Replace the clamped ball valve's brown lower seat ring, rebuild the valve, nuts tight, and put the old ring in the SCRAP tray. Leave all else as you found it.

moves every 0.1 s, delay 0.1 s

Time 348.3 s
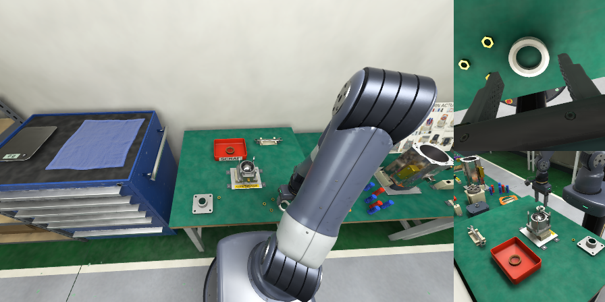C551 R564681323499600500600501505065e555539303 E497550

hold
hold
R500507500
R500515500
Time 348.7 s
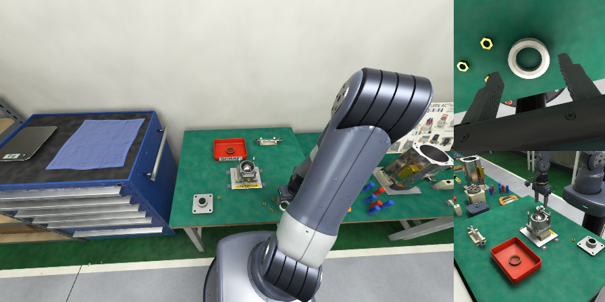C550 R564681323500600500600500505065e555540304 E497550

R500516500
R500512500
R500507500
hold
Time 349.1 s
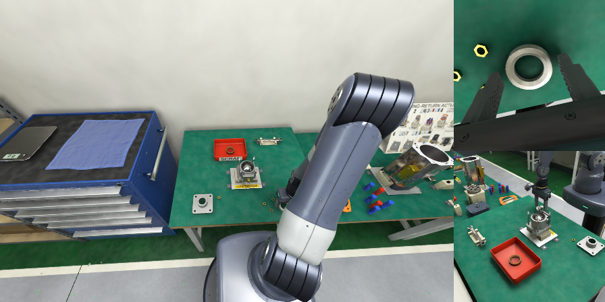C550 R567686325499600500600501506065e562543312 E497550

hold
hold
R500499499500500500483
hold
hold
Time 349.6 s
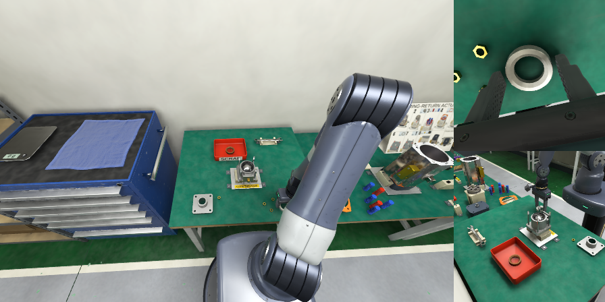C551 R564688323500600500600500505055e558545311 E497550

R500500500
hold
R500500500500500500496
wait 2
R500490500
R500478500
R497466502
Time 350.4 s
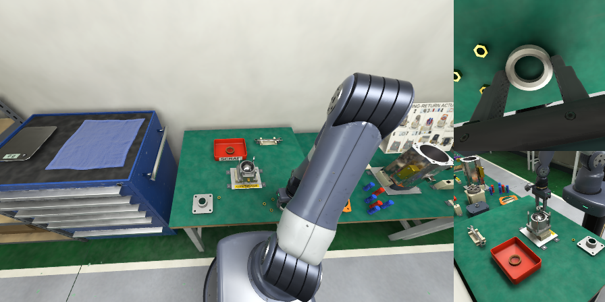C550 R567684325499600500600501506051e561542311 E497550

R494457504
R489454509
R483456514
R477461520
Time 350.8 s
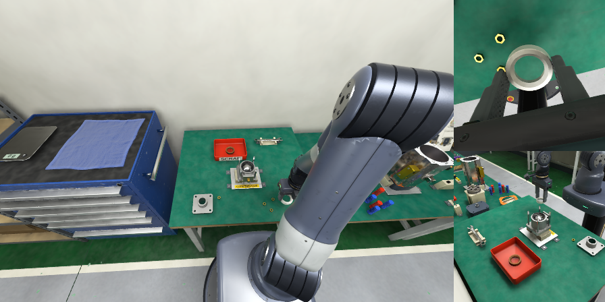C550 R561669326500600500600500505051e548533293 E497550

R473466524500500500500
R469474528
R466480530
R464486532
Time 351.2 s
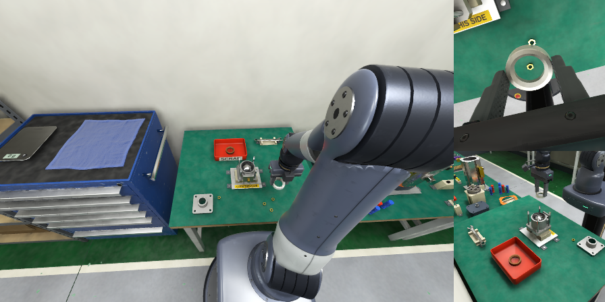C550 R549654336500600500600500505051e539529283 E497550

R463491532
R463495533
R463498533
R468505529
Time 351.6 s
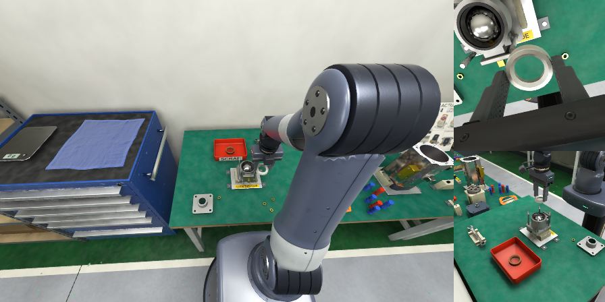C550 R533649350500600499600500505051e534531290 E497550

R475512523
R486518513
R496519504
R501512500
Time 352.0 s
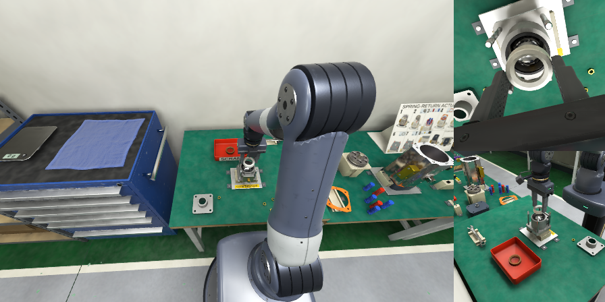C550 R526652361500600499600500506051e534534301 E497550

R501503499
hold
hold
hold
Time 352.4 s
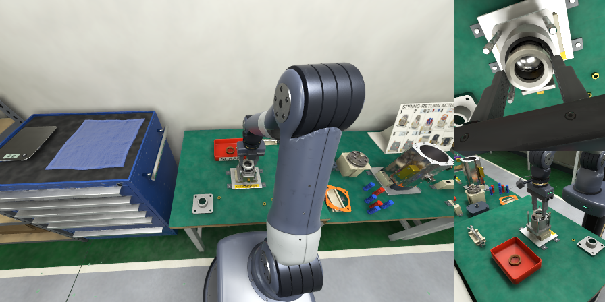C550 R525655361500600500600500506051e534535304 E497550

hold
hold
R502499500
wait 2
R500500499
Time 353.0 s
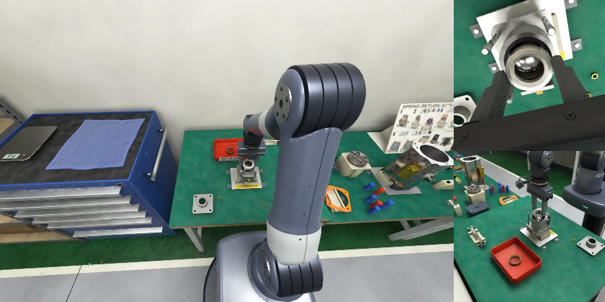C550 R526655361500600500600500506051e534535304 E497550

hold
R500501499
R500502499
R500504500
R501504500
R501504500
